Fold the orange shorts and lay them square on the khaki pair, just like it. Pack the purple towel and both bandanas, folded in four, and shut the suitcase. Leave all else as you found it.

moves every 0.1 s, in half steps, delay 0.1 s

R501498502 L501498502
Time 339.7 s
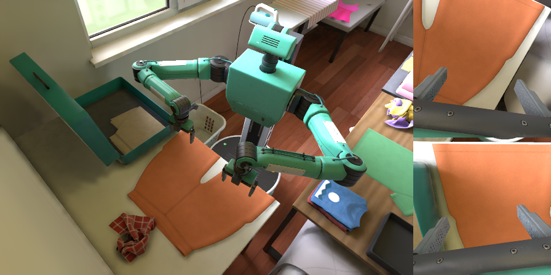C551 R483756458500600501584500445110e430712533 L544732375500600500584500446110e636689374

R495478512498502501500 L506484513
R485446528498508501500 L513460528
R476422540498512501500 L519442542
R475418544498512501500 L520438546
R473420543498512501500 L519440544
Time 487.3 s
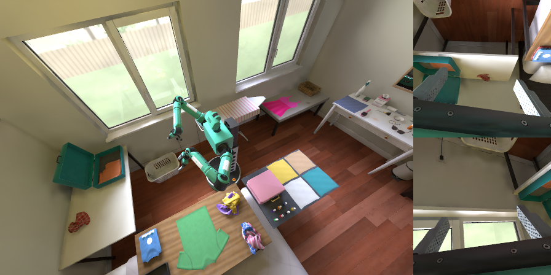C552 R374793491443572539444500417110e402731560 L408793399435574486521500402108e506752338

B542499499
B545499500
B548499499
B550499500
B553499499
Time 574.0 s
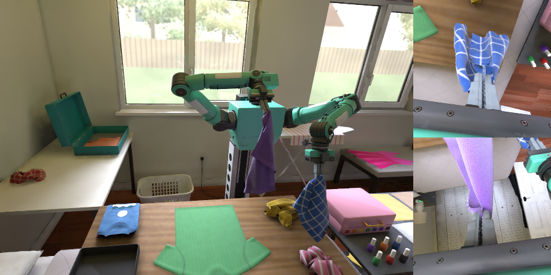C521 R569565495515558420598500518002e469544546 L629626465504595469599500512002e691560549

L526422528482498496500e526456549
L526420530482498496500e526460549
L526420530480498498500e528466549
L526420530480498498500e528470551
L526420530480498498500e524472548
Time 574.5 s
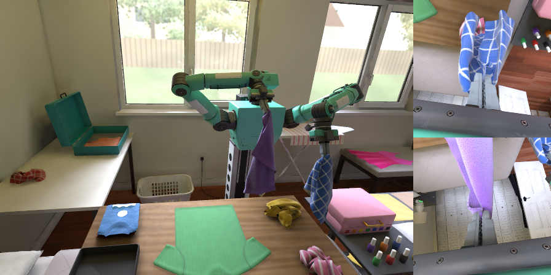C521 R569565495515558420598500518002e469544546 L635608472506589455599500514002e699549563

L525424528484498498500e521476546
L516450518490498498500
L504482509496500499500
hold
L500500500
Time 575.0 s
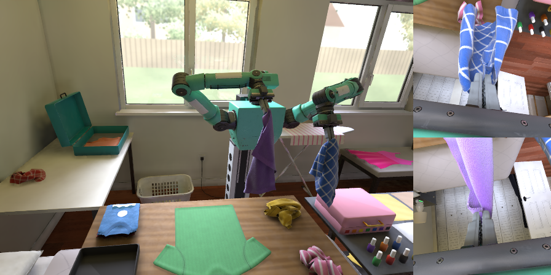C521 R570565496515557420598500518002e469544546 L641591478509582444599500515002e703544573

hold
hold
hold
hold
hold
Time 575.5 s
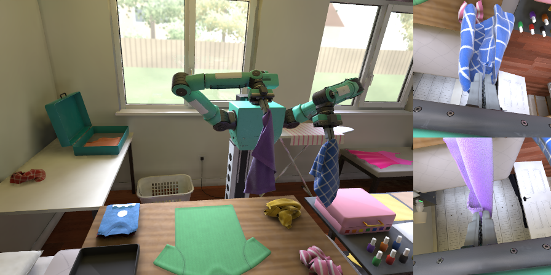C521 R570565496515557420598500518002e469544546 L640591478508582443599500515002e704544573

hold
L507484526494498499500
L513468552490498498500
L518458567488498497500
L518458567488498497500e527484555
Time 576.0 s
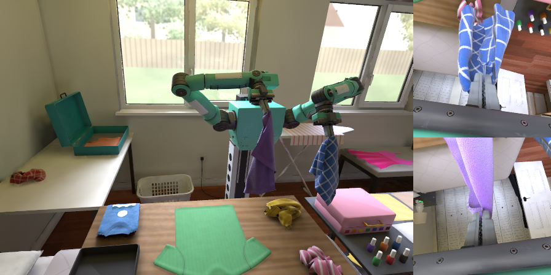C521 R569565495515558420598500518002e469544546 L641589482509580441599500516002e706542577

L517460563488496499500e523486554
L515462561488496499500e523490554
L517462561488496497500e523494552
L516462559490498498500e522496548
L510476539494498499500
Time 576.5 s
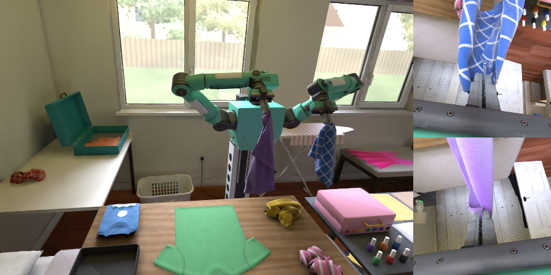C521 R570565495515558420598500518002e469544546 L646578499512573432598500518002e713539592

hold
hold
hold
hold
hold
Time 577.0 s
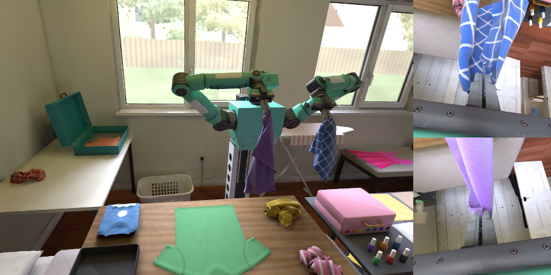C521 R570565495515558420598500518002e469544545 L647576503513571431598500519002e714539596

L499496506
L499496506
hold
hold
hold
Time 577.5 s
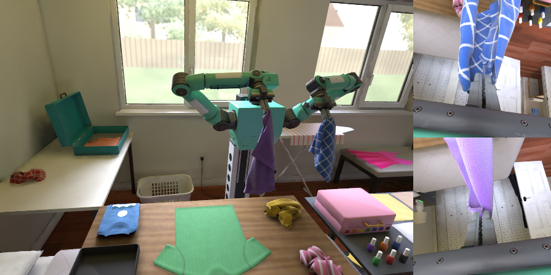C521 R570565496515557420598500518002e469544546 L647575504513571431598500519002e714539596

hold
hold
hold
B500500497
B500500491
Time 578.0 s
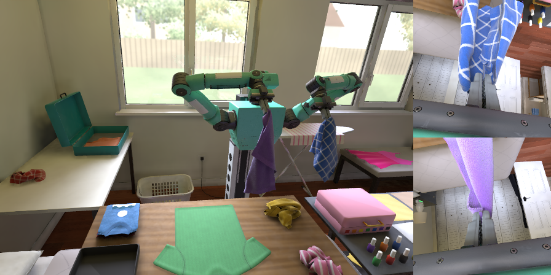C521 R570565496515558420598500518002e469544546 L647575503513571431598500519002e714539596

B500500483
B500500477
B500500470
B500500464
B500500458
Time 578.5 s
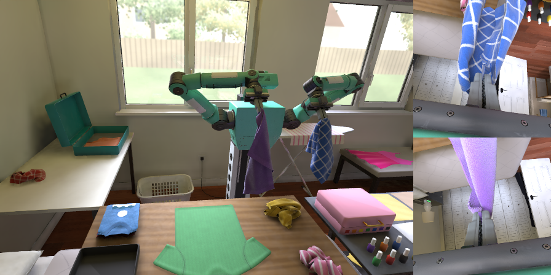C521 R563565496511558419599500513002e464544553 L640576500510571430599500514002e712539588

B500500452
B500500445
B500500440
B500500436
B500500432
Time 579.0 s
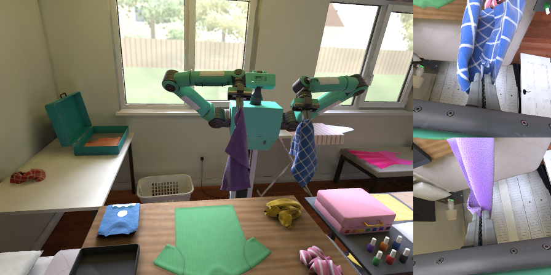C521 R537565503495558418600500494002e452544576 L614576491496571430600500494002e702539565

B500500426
B500500422
B500500420
B500500418
B500500416
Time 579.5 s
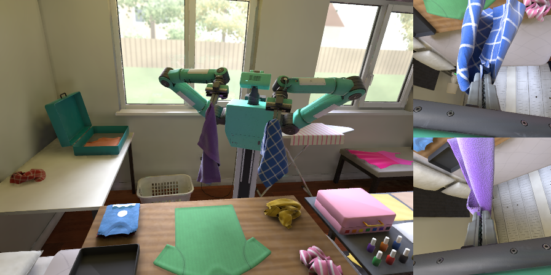C521 R504565520473558423594500467002e442544613 L575576488477571433595500468002e680539535

B500500414
B500500413
B500500412
R502498502500502500500 B500500412
B500500412
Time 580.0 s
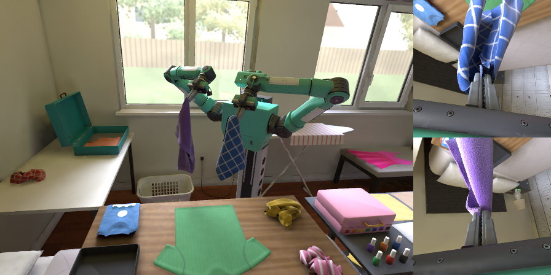C521 R474565549451558435580500440002e444544657 L532576497458571444580500440002e646539509

B500500414
B500500416
B500500417
B500500420
B500500423
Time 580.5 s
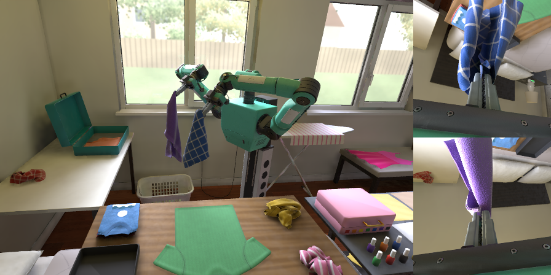C521 R454565587433558454557500418002e459544699 L493576520442571459557500418002e605539496

B500500427
B500500431
B500500436
B500500441
B500500447
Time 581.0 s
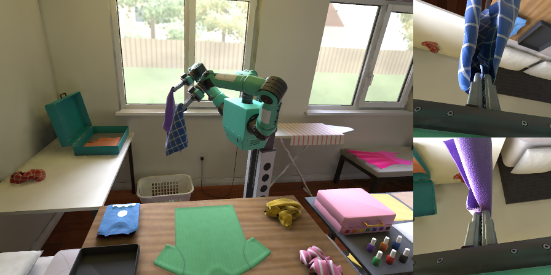C521 R447565622423558473533500406002e481544728 L467575547434571476534500406002e570539495

B500500452
B500500458
B500500464
B500500471
B500500477
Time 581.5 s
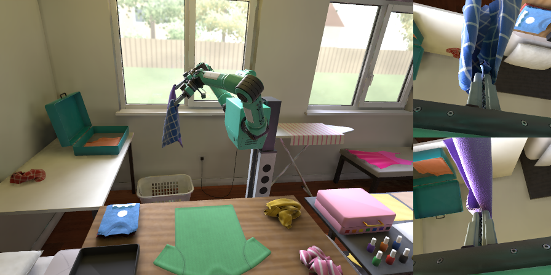C521 R448565645420558486517500401002e499544744 L455575567431571487518500402002e547539499

L502498498 B500500484
B500500491
B501500497
B505499500
B510499501
